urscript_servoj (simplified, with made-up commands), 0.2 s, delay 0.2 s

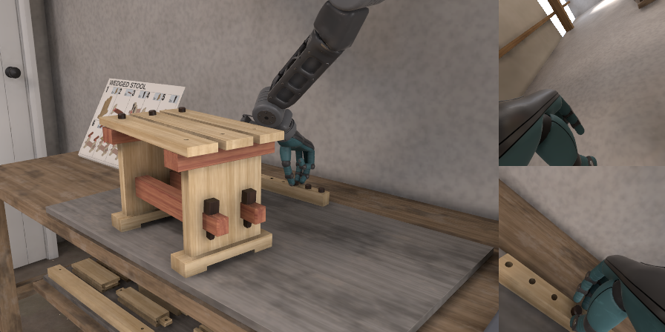R joints -13 23 -39 73 -34 -56 109, 272 -298 66, -5 -5 -100, 70 -71 0, 17, tips 15 31 125, 24 64 126, 6 62 126, -10 40 66. L joints 120 14 -95 110 -33 -27 84, 391 -264 987, 69 -72 0, 64 61 -47, 22, tips 16 -21 124, 15 -72 125, 7 -43 74, -10 -40 66. Torso joints 726. Base. Camera -875 -135 422, 96 -4 -27, -4 -100 0
right: servoj([-0.2220, 0.4091, -0.6823, 1.2712, -0.5923, -0.9852, 1.9011])
right: rq_move(210)
right: set_thumb([0.015, 0.031, 0.125])
right: set_index([0.024, 0.064, 0.126])
right: set_middle([0.006, 0.062, 0.126])
right: set_ring([-0.010, 0.040, 0.066])
left: servoj([2.0980, 0.2440, -1.6566, 1.9202, -0.5807, -0.4709, 1.4610])
left: rq_move(197)
left: set_thumb([0.016, -0.021, 0.124])
left: set_index([0.015, -0.072, 0.125])
left: set_middle([0.007, -0.043, 0.074])
left: set_ring([-0.010, -0.040, 0.066])
set_torso([0.726])
set_base([0.000, 0.000, 0.0000])

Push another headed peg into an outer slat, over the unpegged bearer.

right: servoj([-0.2168, 0.4021, -0.6835, 1.2538, -0.5974, -0.9769, 1.9077])
right: rq_move(255)
right: set_thumb([0.015, 0.034, 0.125])
right: set_index([0.024, 0.054, 0.126])
right: set_middle([0.006, 0.053, 0.126])
left: servoj([2.0979, 0.2448, -1.6567, 1.9211, -0.5807, -0.4707, 1.4610])
